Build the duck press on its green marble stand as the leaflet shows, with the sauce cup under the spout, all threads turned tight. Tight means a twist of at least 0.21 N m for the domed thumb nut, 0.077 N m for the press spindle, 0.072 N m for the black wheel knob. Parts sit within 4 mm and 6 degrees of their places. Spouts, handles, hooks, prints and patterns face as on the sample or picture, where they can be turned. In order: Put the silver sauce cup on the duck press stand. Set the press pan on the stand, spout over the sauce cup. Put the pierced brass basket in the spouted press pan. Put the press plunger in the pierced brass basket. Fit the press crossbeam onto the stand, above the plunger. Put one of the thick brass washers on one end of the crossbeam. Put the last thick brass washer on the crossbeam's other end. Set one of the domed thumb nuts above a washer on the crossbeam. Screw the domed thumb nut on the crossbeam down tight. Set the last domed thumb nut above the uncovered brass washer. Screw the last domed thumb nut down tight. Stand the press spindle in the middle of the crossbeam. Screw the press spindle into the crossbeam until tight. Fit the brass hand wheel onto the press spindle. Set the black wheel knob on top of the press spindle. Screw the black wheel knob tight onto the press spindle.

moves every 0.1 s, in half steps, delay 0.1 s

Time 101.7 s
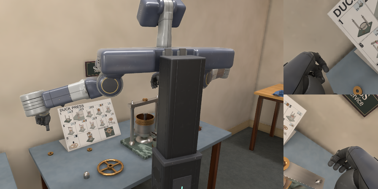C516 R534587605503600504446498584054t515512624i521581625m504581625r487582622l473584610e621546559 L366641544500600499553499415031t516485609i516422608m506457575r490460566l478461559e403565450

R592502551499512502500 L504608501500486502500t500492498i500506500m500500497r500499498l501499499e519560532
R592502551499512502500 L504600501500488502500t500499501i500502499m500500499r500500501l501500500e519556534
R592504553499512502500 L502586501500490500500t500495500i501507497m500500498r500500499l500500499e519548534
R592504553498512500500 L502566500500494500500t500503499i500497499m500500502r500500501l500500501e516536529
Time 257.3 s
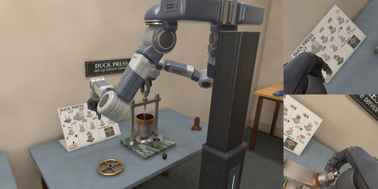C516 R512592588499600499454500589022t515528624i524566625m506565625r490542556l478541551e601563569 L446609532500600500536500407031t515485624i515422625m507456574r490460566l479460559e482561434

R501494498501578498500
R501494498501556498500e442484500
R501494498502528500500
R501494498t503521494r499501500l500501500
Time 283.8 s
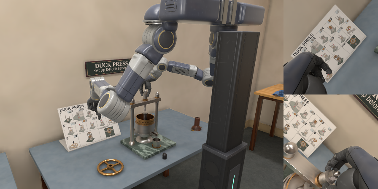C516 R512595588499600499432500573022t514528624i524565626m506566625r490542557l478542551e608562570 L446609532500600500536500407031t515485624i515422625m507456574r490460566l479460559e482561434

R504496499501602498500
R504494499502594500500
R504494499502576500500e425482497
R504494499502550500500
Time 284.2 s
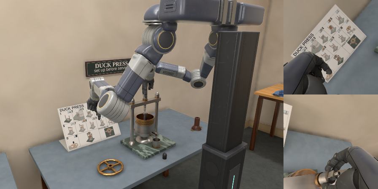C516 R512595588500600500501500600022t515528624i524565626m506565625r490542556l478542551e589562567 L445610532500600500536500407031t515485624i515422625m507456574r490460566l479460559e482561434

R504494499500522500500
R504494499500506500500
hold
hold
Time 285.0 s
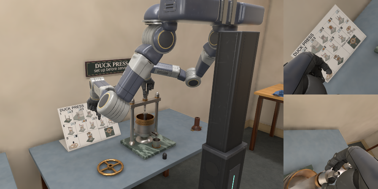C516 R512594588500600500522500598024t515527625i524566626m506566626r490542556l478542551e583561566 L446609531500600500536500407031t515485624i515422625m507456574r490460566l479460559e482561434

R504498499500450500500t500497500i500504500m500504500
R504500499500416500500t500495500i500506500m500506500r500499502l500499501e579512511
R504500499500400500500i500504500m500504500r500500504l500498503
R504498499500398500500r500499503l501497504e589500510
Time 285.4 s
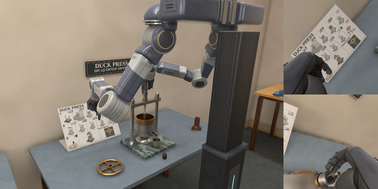C516 R512594588500600500485500599032t515523625i524570626m506570626r490542557l478542551e593562568 L446610531500600500536500407031t515485624i515422625m507456574r490460566l479460559e482561434

R504498499500398500500t500499500r500499506l501499505
R504500499500398500500e571474527
R501500498498400500500r500499505l500500503
R502500500498402500500r500500502
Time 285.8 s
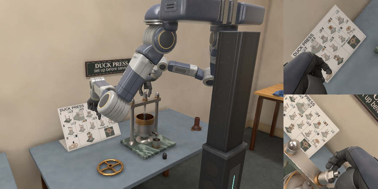C516 R512594588501600501414500552036t515521625i524573626m506572626r490541564l479540557e610560572 L446609532500600500536500407031t515485624i515422625m507456574r490460566l479460559e482561434

R502500500498404500500r500500502l500500502
R502498501498408500500
R502498500498408500500
R500496500498408500500
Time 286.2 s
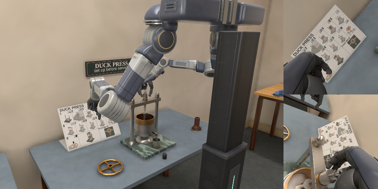C516 R513595588501600501402501482037t515521625i524573626m506572626r490540566l478539559e614549582 L446609532500600500536500407031t515485624i515422625m507456574r490460566l479460559e482561434

R500496498498404500500
R500498498500400502500
R500498498500398502500e402456521
R501498498500398500500
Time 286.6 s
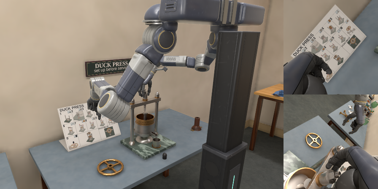C516 R512595588500600501439501420037t515521625i524573626m506572626r490540566l478539559e601542588 L446609532500600500536500407031t515485624i515422625m507456574r490460566l479460559e482561434

R501498498500398500500
R501498498500398500500
R501498498500408500500e395456477
R501498498500428500500
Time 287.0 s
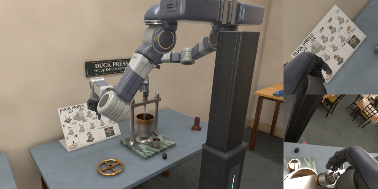C516 R512594588500600500503500400037t515521625i524573626m506572626r490540566l478539559e577532588 L446610532500600500536500407031t515485624i515422625m507456574r490460566l479460559e482561434

R504498499502454500500
R506500499502478500500
R506500500
hold
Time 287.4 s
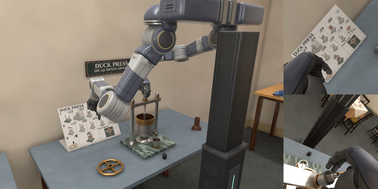C516 R512594588500600500541500409037t515521625i524573626m506572626r490540566l478539559e566527584 L446610531500600500536500407031t515485624i515422625m507456574r490460566l479460559e482561434

hold
hold
R502500500500504500500t500505500i500494500m500495500
R502500500498506500500t500511500i500493500m500489500
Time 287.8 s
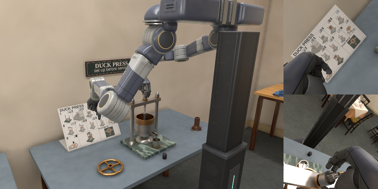C516 R512594588500600501541500409037t515521625i524573626m506572626r490540566l478539559e566527584 L446609532500600500536500407031t515485624i515422625m507456574r490460566l479460559e482561434

R503500497498508500500t500506500i500493500m500494500
R503498497500518500500i500493500m500494500
R504498499500550500500t501507498i499497499m500497498
R504500499500584502500t502516496i499494498m500494497r500500497l501500498e586530528
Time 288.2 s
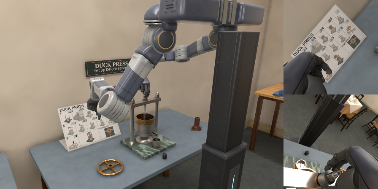C516 R512594588501600500528500404025t514525625i525565626m506565626r490540566l478539559e568528585 L446610531500600500536500407031t515485624i515422625m507456574r490460566l479460559e482561434

R504500499500600502500t503523493i498491497m500491496
R506498499500602500500t503523493i498489497m500490496r500500497l501500497
R506498499500602500500t503523493i498488497r500500497e607542499
R503498497500602500500m500489496r500500497l500500498
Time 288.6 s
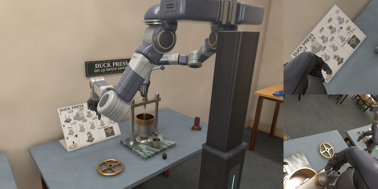C516 R512595588500600500455501411022t514528624i524565626m506565625r490540563l479540557e589537589 L446610532500600500536500407031t515485624i515422625m507456574r490460566l479460559e482561434

R503498497500602500500i498488496r500500497l500500498
R503498497500602500500r500500497l500500498
R505498497500598500500e557544463
R503498497500594500500t505523493r500501497l500501498
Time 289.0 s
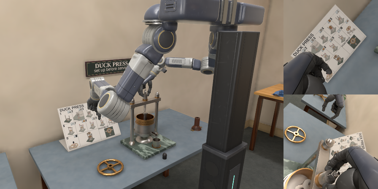C516 R512595588501600500409501459022t513528624i524565626m506565625r490540560l479540555e610545585 L446609532500600500536500407031t515485624i515422625m507456574r490460566l479460559e482561434

R503498495500592500500
R503496495502592500500
R501496496502596500500r500501499l500501498
R501496496502600500500
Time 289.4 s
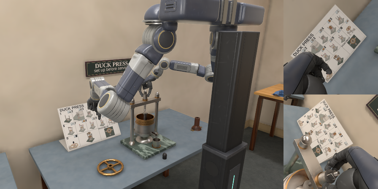C516 R512595588500600499407501538022t514528625i524565626m506565626r490541557l478541552e615555576 L446609532500600500536500407031t515485624i515422625m507456574r490460566l479460559e482561434

R501496496502602500500
R501496498501602498500r499501499e419518482
R501496498501602498500
R500496498501602498500e401490499
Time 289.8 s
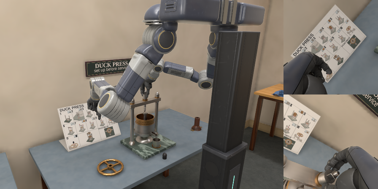C516 R512595588500600499451501587022t514528625i524565626m506565626r490542556l478541551e602564568 L446609532500600500536500407031t515485624i515422625m507456574r490460566l479460559e482561434

R500494498501590498500
R501494498501572498500
R501494498502546500500
hold
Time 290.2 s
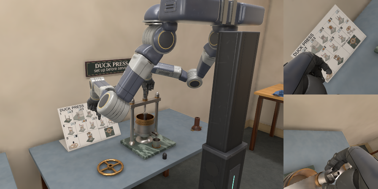C516 R512595588500600499516501599022t514528625i524565626m506565626r490542556l478541551e585562566 L446609532500600500536500407031t515485624i515422625m507456574r490460566l479460559e482561434

hold
Rt505521493
R502496500t502510497i499494498m500495498
R500496500500496498500t499500500i500501500m500501500
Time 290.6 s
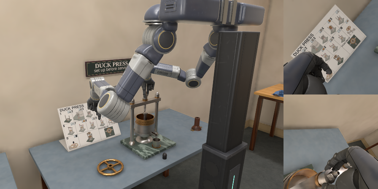C516 R512595588499600500524500597022t515528625i524565626m506565626r490542556l478541551e582562565 L446609532500600500536500407031t515485624i515422625m507456574r490460566l479460559e482561434

R500496500500490500500t500499500i500502500m500502500
R502496500500482500500t500498500i500503500m500503500
R504498499500452500500t501497500i500504500m500503500e544506509
R504502499500420500500t500494500i500506500m500506500r500499502l500499501
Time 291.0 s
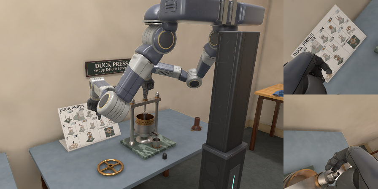C516 R512594588500600500511500599028t514525625i524568626m506568626r490542556l478541551e584562566 L446609531500600500536500407031t515485624i515422625m507456574r490460566l479460559e482561434

R506502499500406500500t500496500i499504500m500504500r500499504l500499503e586510507
R505498497500404500500r501497505l501497504
R503498497500404500500r500499506l501499505e577492511
R502500500500404502500
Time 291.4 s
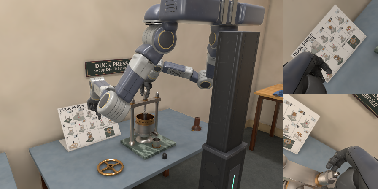C516 R512595588501600500444501583036t514521625i524573626m506572626r490540560l478539554e601564568 L446609532500600500536500407031t515485624i515422625m507456574r490460566l479460559e482561434

R502500500500404502500t501500500r500501503l501500503
R502500500498406500500r500500502l500500502e542452549
R502498501498408500500r500500502l500500502
R502498501500408500500
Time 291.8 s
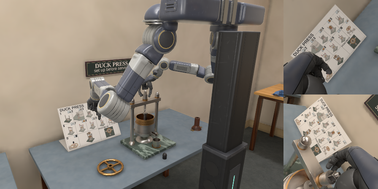C516 R512595588501600500403500525037t515521625i523573626m506572626r490540565l479539558e614557575 L446610531500600500536500407031t515485624i515422625m507456574r490460566l479460559e482561434

R502498500500408500500r500500501
R502498500498408500500
R501498498498406500500
R500498498500404502500
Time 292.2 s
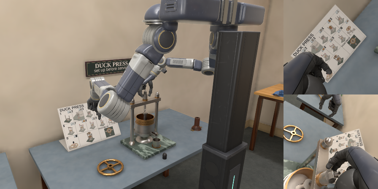C516 R512595588501600500410501456037t515521625i523573626m506572626r490540566l478539559e611546584 L446609532500600500536500407031t515485624i515422625m507456574r490460566l479460559e482561434

R500498498500404502500
R501498498500404500500
R501498498500404500500e393450509
R501498498500404500500
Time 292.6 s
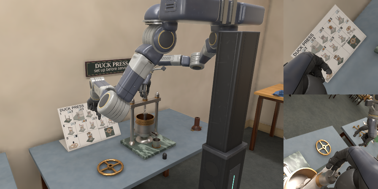C516 R512595588500600500463500407037t515521625i523573626m506572626r490540566l478539559e593539588 L446609532500600500536500407031t515485624i515422625m507456574r490460566l479460559e482561434

R501498498500418500500
R501498498500438500500
R504498499500464500500
hold
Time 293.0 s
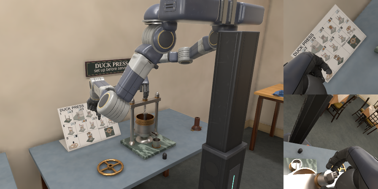C516 R512595588500600500514499401037t515521625i523573626m506572626r490540566l478539559e573531586 L446610531500600500536500407031t515485624i515422625m507456574r490460566l479460559e482561434

hold
hold
hold
hold
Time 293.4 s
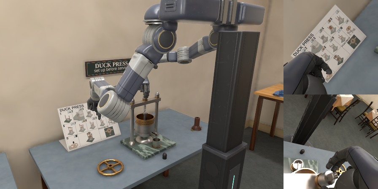C516 R512595588500600499519499402037t515521625i523573626m506572626r490540566l478539559e571530586 L446609531500600500536500407031t515485624i515422625m507456574r490460566l479460559e482561434

Rt500508500i500492500m500492500
R501500498502502501500t500513500i500487500m500487500
R502500500502506501500t500513499i500487499m500487499
R504500499500510502500t500507498i500498499m500498498
R504502499500526502500t502522492i498492496m499492494r500500498l501500498
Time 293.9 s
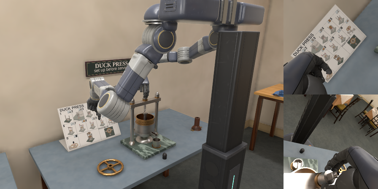C516 R512595588500600500517500402024t515526626i524565626m507564627r490540566l478539559e572530586 L446609531500600500536500407031t515485624i515422625m507456574r490460566l479460559e482561434

R504502499500560500500t504535484i497485493m499486491r500500497e562522515
R504500499498588500500t505538483i497483494m499483492l501500497
R503498497498598500500t505538483i497481493m499482492r500500497e604542504
R503498497500600500500i497480493r500500497l501500498
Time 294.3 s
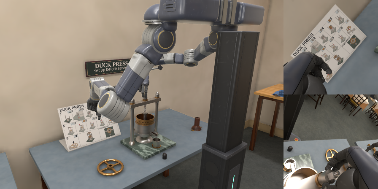C516 R512595588500600501485501401021t515528624i524565625m506565624r490540564l479539557e586536589 L446610532500600500536500407031t515485624i515422625m507456574r490460566l479460559e482561434

R503498497500600500500l500500498
R503496495499588502500r500500497l500500498e578532482
R501496496499560502500
R501496498500538500500r500501497l500501498
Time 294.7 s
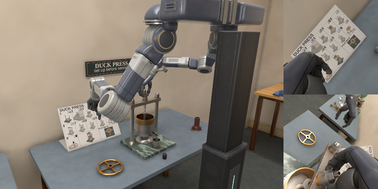C516 R512595588500600501417500444021t514529624i523565625m505565625r490540560l479539554e607544586 L446609531500600500536500407031t515485624i515422625m507456574r490460566l479460559e482561434

R501496498500532500500
R501496496500530500500
R501496498500530500500t507537483r500501498l500501499
R501496498500534500500
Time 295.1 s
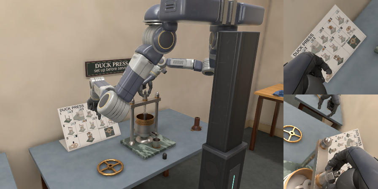C516 R512595588500600500406500466021t514529624i523565625m505565625r490541558l479540552e612547584 L446609532500600500536500407031t515485624i515422625m507456574r490460566l479460559e482561434

R501496498500544500500
R501496498500546500500r499501499l500501499e512510489
R501496498500534502500
R500496498500524500500
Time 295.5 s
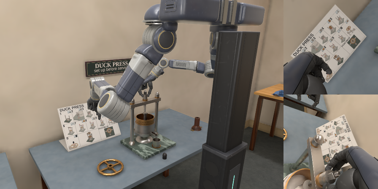C516 R512595588500600500400500498021t513529624i523565625m506565625r490542556l478541551e615550581 L446609532500600500536500407031t515485624i515422625m507456574r490460566l479460559e482561434

R500496498500520500500
R501496498500518500500
R502496500500518500500t510538483r500501500
R502496500500526500500
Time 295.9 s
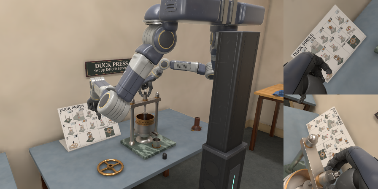C516 R512595588500600500401500513021t512529624i523565625m506565625r490542556l478542551e616552579 L446609532500600500536500407031t515485624i515422625m507456574r490460566l479460559e482561434

R501496498502540500500
R502496500502552500500
R502498500500500500500t515537482m499481491
hold
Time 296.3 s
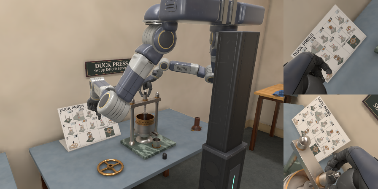C516 R512596587500600500409500541020t506529623i524563625m506566625r490543556l478542551e614557574 L446609531500600500536500407031t515485624i515422625m507456574r490460566l479460559e482561434

Rt518538482
hold
hold
Rt516537484m500482492
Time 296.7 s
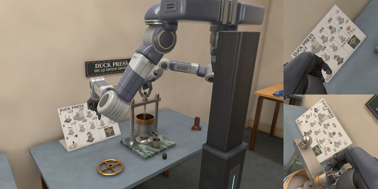C516 R512596588500600500405500531020t509529624i524564625m505565625r490543556l478542551e615555576 L446609532500600500536500407031t515485624i515422625m507456574r490460566l479460559e482561434

R502496500t509518495i498491498m500491497
R502494500500500500500t500499500i500501500m500500501
R502494500500498500500t500499500i500502500m500501500
R502496500500498500500t500498500i500503500m500503500
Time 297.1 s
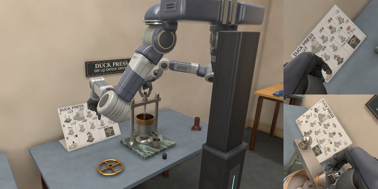C516 R512595588500600500405500531021t509528624i524564625m505565625r490543556l478542551e615555576 L446609532500600500536500407031t515485624i515422625m507456574r490460566l479460559e482561434

R504498499500494500500t500498499i500503499m500504499
R503498497500488500500t502491500i500508500m500509500r500498502l500499502
R501500498500476500500t504491500i500509500r500499504l500499503
R501500498500468500500t505494501i500506501m501505500r500498507l501498506
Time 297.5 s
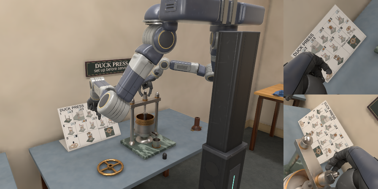C516 R512595588500600500403500525031t509523624i524569625m505571625r490543556l478542551e615554577 L446609531500600500536500407031t515485624i515422625m507456574r490460566l479460559e482561434

R502500500500470500500l501499504
R502500500500476500500r500500504l500500502
Rt501501500r500500502l500500502
R503498497r500500502
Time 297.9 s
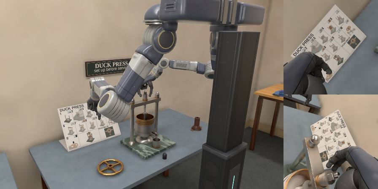C516 R512595588500600500400500505043t514517624i524575626m506576625r490541563l478540556e615551580 L446610532500600500536500407031t515485624i515422625m507456574r490460566l479460559e482561434

R503498497500500500500
Rr500500502l501500501
Rt501504500i500494500m500496500r500499501l501499502
Rt501512500i500487500m500488500
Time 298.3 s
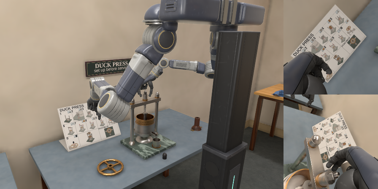C516 R512595588500600500400500502042t514518624i524575626m506576625r490541566l479540558e615551580 L446609531500600500536500407031t515485624i515422625m507456574r490460566l479460559e482561434

R502500500500502500500t500512500i500486500m500488500
Rt500511500m500488500
R503500497500504500500t500505499i499495499m500498499
R503500497500508500500t502520493i497489495m500492495r500501498l500500498e500498502
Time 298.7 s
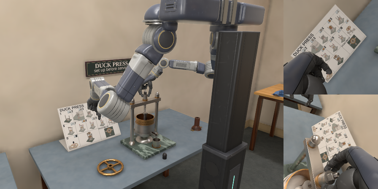C516 R512595588500600500400500503024t515526625i525564627m506565626r490540566l479539560e615551580 L446609532500600500536500407031t515485624i515422625m507456574r490460566l479460559e482561434

R504500499500514500500t504534486i496482493m499485492r500500497
R504500499500532500500t505534485i497481492m499484492r500500497l501500497
R502498500500550500500t505527490i498484495m499487495r500500497l501501497
R502498501500558500500t508530488i497483494m500485494r500500497
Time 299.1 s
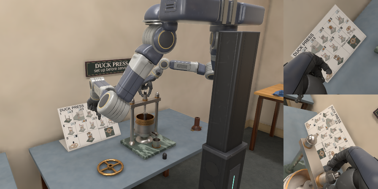C516 R512595587500600500401500517021t512528624i524563626m506566625r490540563l479539558e615552579 L446609532500600500536500407031t515485624i515422625m507456574r490460566l479460559e482561434

R502498501500558500500t511534485i496482493m500482492r500500497l500500498
R503498503502560500500t513535484i496482492m499481491r500500497l500500498
R505498503502558500500t516535484i496483493m498480491l500500498
R505498505502544500500t519535484r500501497l500501498
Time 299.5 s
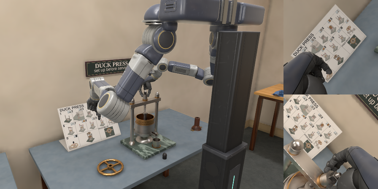C516 R511595587500600500420500561018t503530622i525560624m507567625r490540559l479540554e611560572 L446610531500600500536500407031t515485624i515422625m507456574r490460566l479460559e482561434

R504498499500494500500t523534484m498478490l500501498
hold
Rt525535484r500501499l500501499
hold
